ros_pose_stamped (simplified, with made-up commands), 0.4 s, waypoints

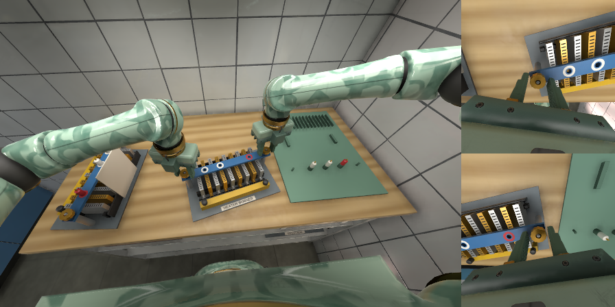R 469 -159 106, -1 0 -100, 26 -97 0, 37. L 404 110 106, 0 -1 -100, -23 -97 0, 37. Base. Camera 152 -7 516, 61 -6 -79, -10 -100 0
right_pose: {position: {x: 0.4686, y: -0.1594, z: 0.1058}, orientation: {x: -0.991, y: -0.131, z: 0.005, w: 0.001}}
right_gripper: {position: 0.0371}
left_pose: {position: {x: 0.4037, y: 0.1098, z: 0.1062}, orientation: {x: 0.993, y: -0.117, z: 0.001, w: 0.003}}
left_gripper: {position: 0.0371}
base: {forward: 0.0000, left: 0.0000, turn_left: 0.000}

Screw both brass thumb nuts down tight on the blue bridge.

right_pose: {position: {x: 0.4690, y: -0.1595, z: 0.1062}, orientation: {x: -0.826, y: -0.564, z: 0.001, w: 0.004}}
left_pose: {position: {x: 0.4042, y: 0.1098, z: 0.1062}, orientation: {x: 0.939, y: 0.344, z: 0.002, w: 0.002}}
base: {forward: -0.0001, left: 0.0000, turn_left: 0.000}
